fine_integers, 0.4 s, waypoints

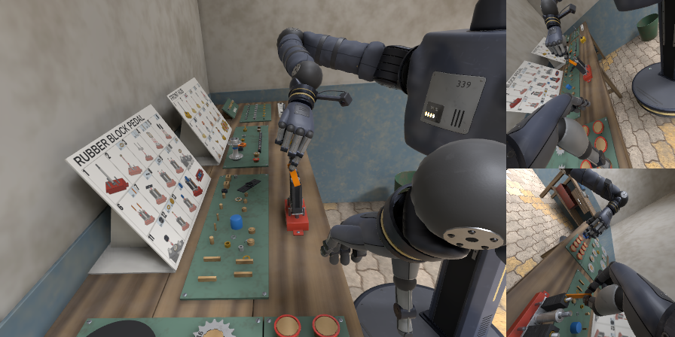R 460 -68 168, 37 5 -93, 32 93 18, 0, tips 15 40 124, 16 53 125, 6 45 63, -11 43 56, -22 42 51. L 496 265 141, 1 0 -100, 11 99 0, 96, tips 15 12 123, 21 -106 124, 4 -106 125, -13 -107 122, -28 -104 102. Base. Camera 708 494 447, -24 -87 -42, -95 30 -7
46045,-6818,16760,5059,27283,1644,0,1528,4017,12404,1638,5321,12538,643,4472,6298,-1055,4292,5617,-2205,4181,5122,49581,26453,14058,1704,31276,27,9600,1503,1199,12308,2111,-10566,12424,401,-10620,12530,-1256,-10691,12154,-2816,-10437,10222,0,0,0

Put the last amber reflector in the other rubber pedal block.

46196,-6840,16456,5010,27110,1675,0,1604,4998,12082,1827,4352,12209,640,4470,6282,-1076,4317,5600,-2143,4137,5131,49600,26458,14048,1704,31278,27,9600,1502,1198,12309,2112,-10566,12424,401,-10620,12530,-1256,-10691,12154,-2816,-10436,10223,0,2,-1
